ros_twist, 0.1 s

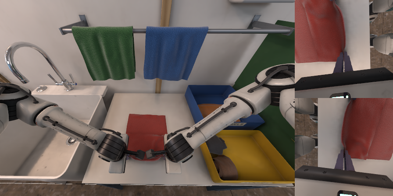R 290 -93 803, 16 0 -99, 99 -2 16, 5. L 292 105 800, 15 0 -99, -99 2 -15, 5. Base. Head 0 45. Camera 150 0 1359, 71 0 -71, 0 -100 0

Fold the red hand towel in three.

right_twist: {linear: {x: 0.000, y: 0.000, z: 0.000}, angular: {x: 0.00, y: 0.00, z: 0.00}}
right_gripper: {position: 0.005}
left_twist: {linear: {x: 0.006, y: 0.002, z: -0.002}, angular: {x: 0.00, y: 0.00, z: 0.00}}
left_gripper: {position: 0.003}
cmd_vel: {linear: {x: 0.000, y: 0.000}, angular: {z: 0.00}}
head: {pan: 0.00, tilt: 0.00}
